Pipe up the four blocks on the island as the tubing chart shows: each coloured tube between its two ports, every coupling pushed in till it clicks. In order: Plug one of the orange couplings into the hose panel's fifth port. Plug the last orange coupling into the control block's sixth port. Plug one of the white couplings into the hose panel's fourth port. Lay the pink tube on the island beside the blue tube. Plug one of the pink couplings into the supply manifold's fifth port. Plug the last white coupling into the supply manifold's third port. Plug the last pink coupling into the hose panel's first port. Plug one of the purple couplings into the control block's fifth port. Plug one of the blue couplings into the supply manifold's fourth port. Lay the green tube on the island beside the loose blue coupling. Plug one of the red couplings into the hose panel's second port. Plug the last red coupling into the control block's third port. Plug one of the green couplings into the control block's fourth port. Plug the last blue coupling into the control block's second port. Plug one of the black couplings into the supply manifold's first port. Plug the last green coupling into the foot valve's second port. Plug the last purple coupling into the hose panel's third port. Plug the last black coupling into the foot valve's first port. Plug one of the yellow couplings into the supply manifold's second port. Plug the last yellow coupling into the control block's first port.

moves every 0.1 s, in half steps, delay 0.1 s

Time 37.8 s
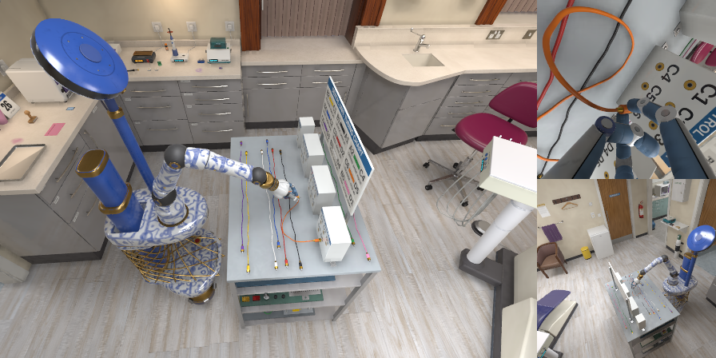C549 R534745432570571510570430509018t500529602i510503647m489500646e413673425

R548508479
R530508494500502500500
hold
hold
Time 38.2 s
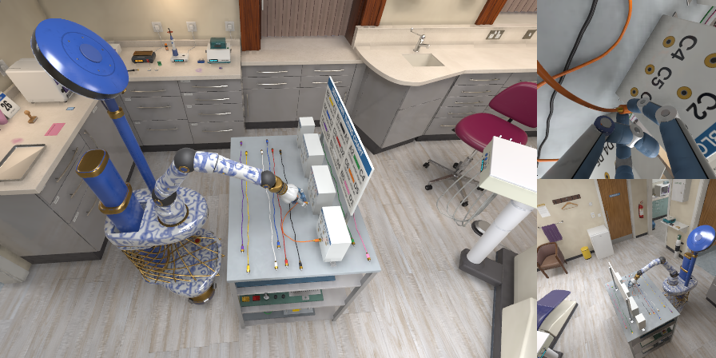C549 R542746427570572506571430506018t500529602i510503647m489500646e421677425

R498500501499500498500
R500500500
hold
Rt500500499i492498496m510501495
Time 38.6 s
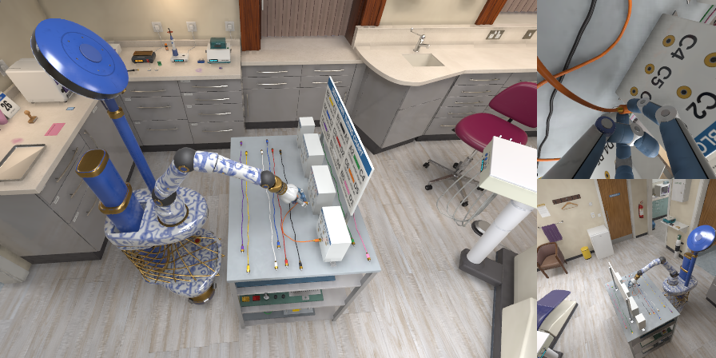C549 R542746427570571506571429506018t500528602i510503647m489500646e420677425

Ri483494489m517499490
hold
hold
Rt500500501
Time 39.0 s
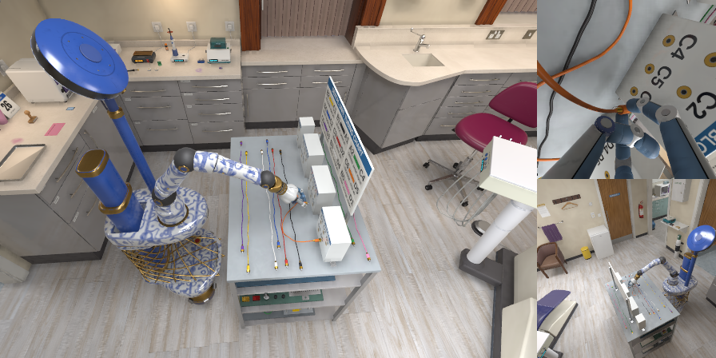C549 R542746427570571506571429506018t500529601i510502646m489499645e420677425

Ri484496491m517501492
hold
hold
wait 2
R504516504501490497500t500500499
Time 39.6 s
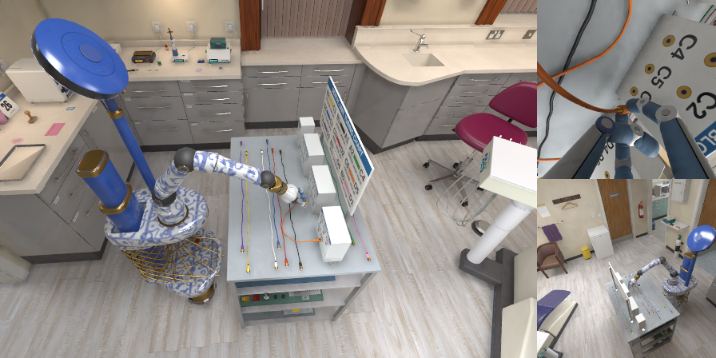C549 R542746427570571506571429506018t500528603i510502645m489499645e420677425

R507532510500482496500
R512536510500484496500
R514530511500488496500
R517520507t500500501
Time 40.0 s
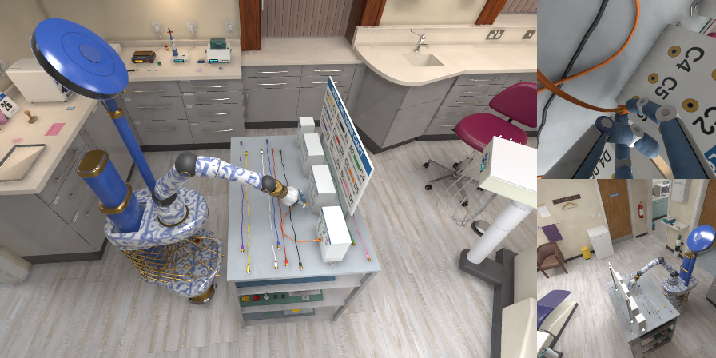C549 R543751429571569512568428512018t500529601i510502645m489499645e423679420

R519508502
R526500503
R530498503
R521500501
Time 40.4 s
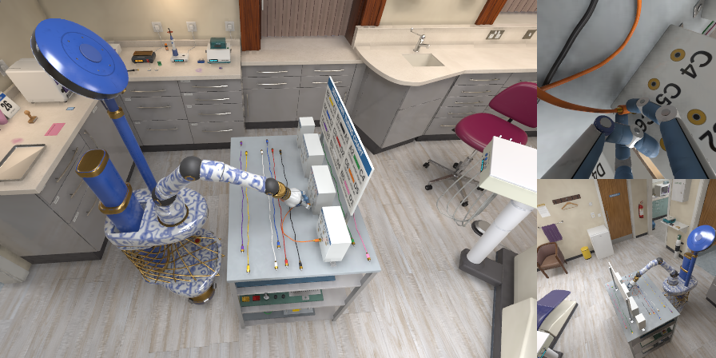C549 R548754430571569514567427514018t500529602i510502645m489498645e427683418

R512500501
hold
hold
R511500499501498497500
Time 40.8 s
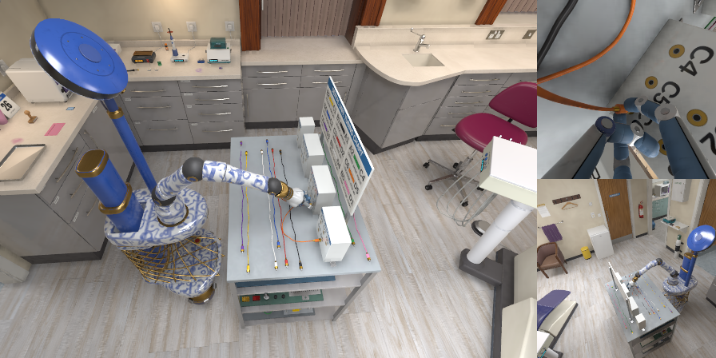C549 R550753431571569514567427514018t500529602i511499644m489495644e428684419

R515500499
R518500500500498500500
R517500503i483502493
Ri483504494m516507495
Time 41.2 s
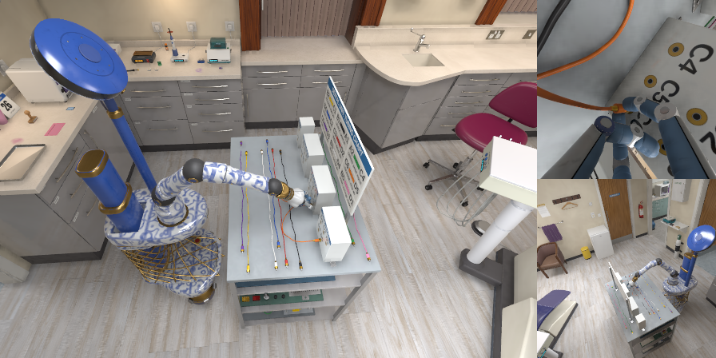C549 R551753430571568516567427515020t500529602i511496643m489493642e429685418

R513502500i484505495
Rm516508496
R512502501t500500499
Ri486503494m515505493
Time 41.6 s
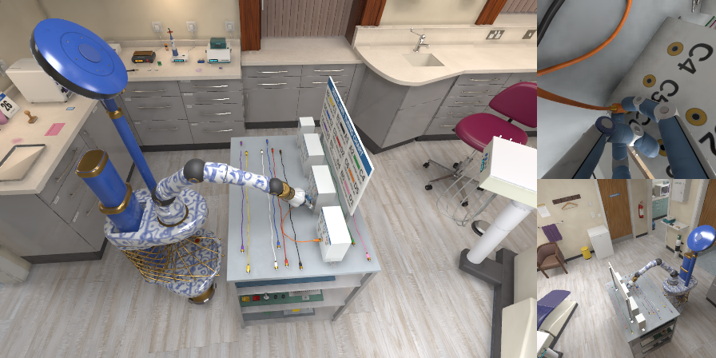C549 R551753431571569516567427515020t500528603i511495642m490492642e430685418

Ri477502487m522506489
Rm522507489
Ri478503489
Rt500500501
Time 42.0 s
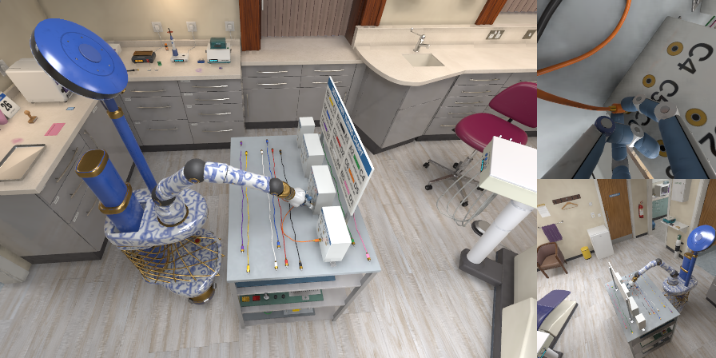C549 R551753431571569516567427515020t500529602i511494641m489491641e430685418

hold
hold
hold
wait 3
R514500502
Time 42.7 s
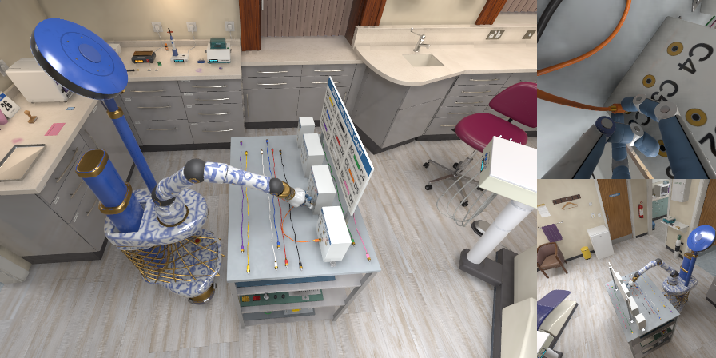C549 R551753431571569516567427515020t500529602i511495641m489492641e430685418

R519500502
R521500501
R518500500
hold
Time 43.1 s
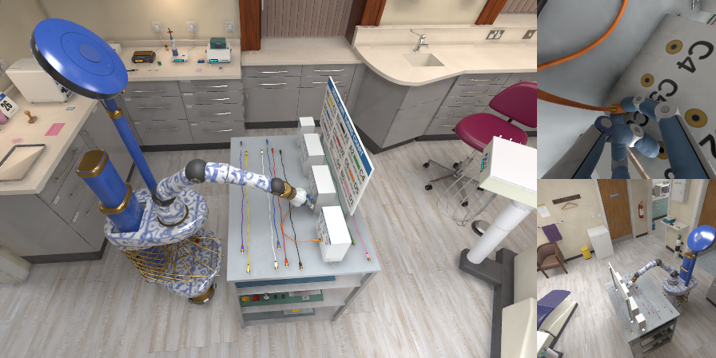C549 R553753431571569516567428515021t500529602i511494641m489490640e431686418

hold
hold
R502502499
R490502498
R479502497
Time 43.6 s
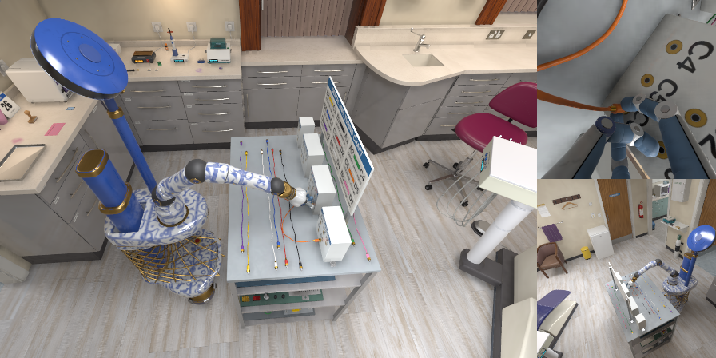C549 R552753431571569516567427515019t500529603i511496642m489493642e430686418

R474500497
R481498498
hold
hold
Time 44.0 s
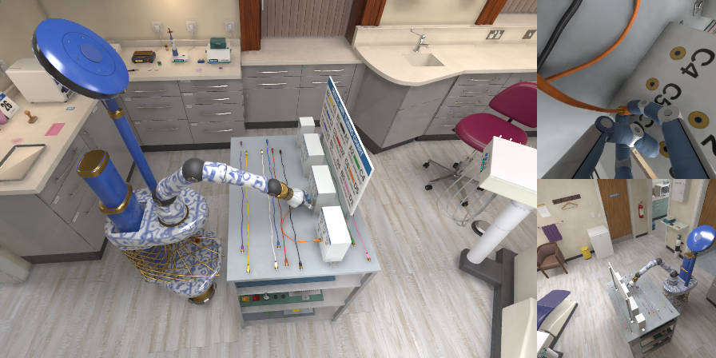C549 R550754431571568516567427515018t500529602i509504644m488499644e428684418

Ri498500497m502502498
Ri510505499m490505499
Rm490505499
R496498500i511505499m489505499
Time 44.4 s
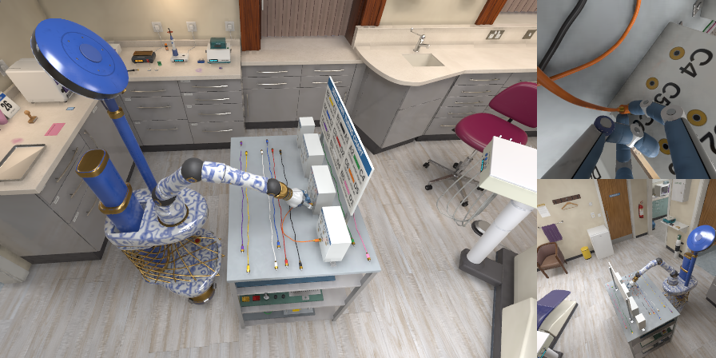C549 R549753430571568516567427515023t500529603i513507643m485502643e427684418

Rt500500499i503502502m498504502
Ri498500503m504503503
Ri496499503m506503503
Ri496499502
